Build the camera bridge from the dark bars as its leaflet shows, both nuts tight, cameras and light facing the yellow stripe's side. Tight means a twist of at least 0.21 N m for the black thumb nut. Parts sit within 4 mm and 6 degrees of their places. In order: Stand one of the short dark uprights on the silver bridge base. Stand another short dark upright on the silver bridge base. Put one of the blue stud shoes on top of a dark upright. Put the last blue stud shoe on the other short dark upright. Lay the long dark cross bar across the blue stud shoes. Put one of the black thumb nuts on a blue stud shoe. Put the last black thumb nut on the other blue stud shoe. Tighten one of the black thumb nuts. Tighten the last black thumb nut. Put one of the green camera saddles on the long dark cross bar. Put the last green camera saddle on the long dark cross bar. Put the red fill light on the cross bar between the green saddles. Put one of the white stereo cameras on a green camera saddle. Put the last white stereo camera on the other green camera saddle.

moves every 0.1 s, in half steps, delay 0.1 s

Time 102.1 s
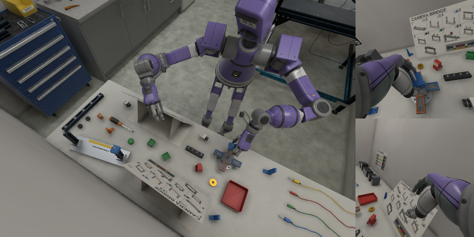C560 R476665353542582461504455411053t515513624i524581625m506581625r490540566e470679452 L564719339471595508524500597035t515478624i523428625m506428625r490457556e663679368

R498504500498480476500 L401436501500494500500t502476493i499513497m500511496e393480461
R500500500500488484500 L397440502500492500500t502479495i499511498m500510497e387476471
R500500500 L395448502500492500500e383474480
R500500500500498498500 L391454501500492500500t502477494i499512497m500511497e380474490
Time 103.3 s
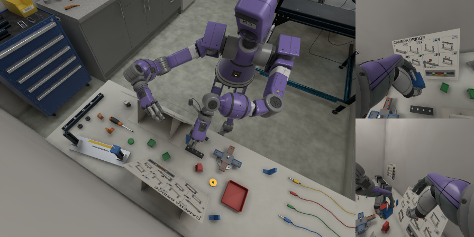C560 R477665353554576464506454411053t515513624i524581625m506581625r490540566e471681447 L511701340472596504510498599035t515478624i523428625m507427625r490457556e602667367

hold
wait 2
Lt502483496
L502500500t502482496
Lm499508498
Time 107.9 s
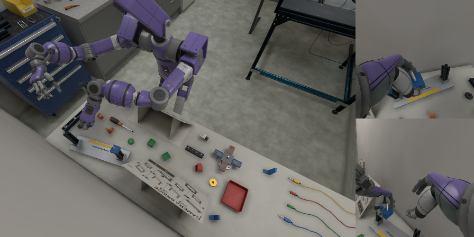C560 R341665385547576456492454412053t515513624i524581625m506581625r490540566e351681479 L372701365472596509527499596035t515478624i524428625m507427625r490457556e467667378

B509472494
B508474494
B508475495
B507478496
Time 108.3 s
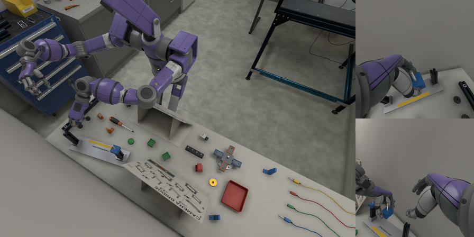C560 R327665389546576455490454412053t515513624i524581625m506581625r490540566e339681483 L358701369473596509528499596035t515478624i524428625m507427625r490457556e453667380

B506481496
B506482496
B505485496
B504487497
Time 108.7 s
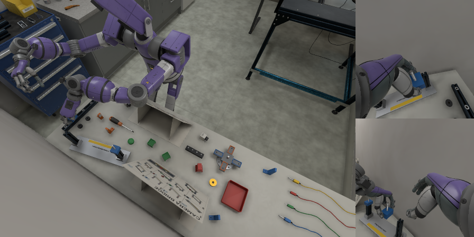C560 R318665393546576455489454412053t515513624i524581625m506581625r490540566e331681486 L349701372473596510529499596035t515478624i524428625m507427625r490457556e444667382

B503490498
B503492499
B502495499
hold
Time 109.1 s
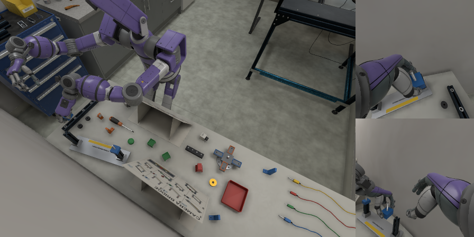C560 R314665394545576454489454412053t515513624i524581625m506581625r490540566e328681487 L345701373473596510530499595035t515478624i524428625m507427625r490457556e440667382

hold
hold
hold
hold
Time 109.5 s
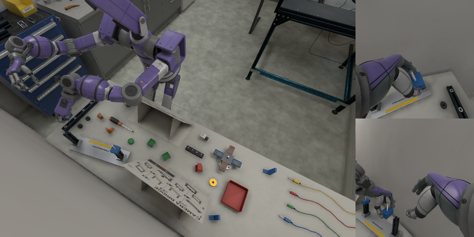C560 R314665394545577454489454412053t515513624i524581625m506581625r490540566e328681487 L345701373473596510530499595035t515478624i524428625m507427625r490457556e440667382

L498500499t503481496i498510498
L496504491
L489512480
L476532465e486494510
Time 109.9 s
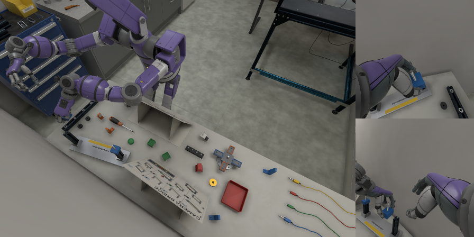C560 R314665394545576454489454412053t515513624i524581625m506581625r490540566e328681487 L344702371473596510530499595035t516478624i523427625m506428625r490457556e439667383

L469550452e479486514
L469558450t501479495i499511498m500510497e474496521
L472562454t501477493i499512497m500511496e472514528
L481550468t501474492i499514497m500512496e477518522
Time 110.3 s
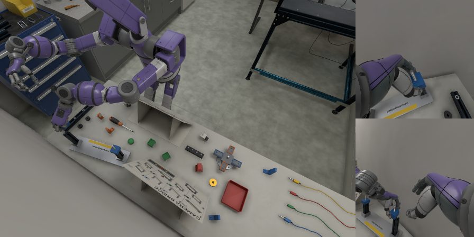C560 R314665394545577454489454412053t515513624i524581625m506581625r490540566e328681487 L337714361473596510530498595035t516478624i523427625m507428625r490457556e434667388

L489536480t502473492
L496514493
L500504498t501481495i499510498m499509497
Lt501483496i499509498m499508498
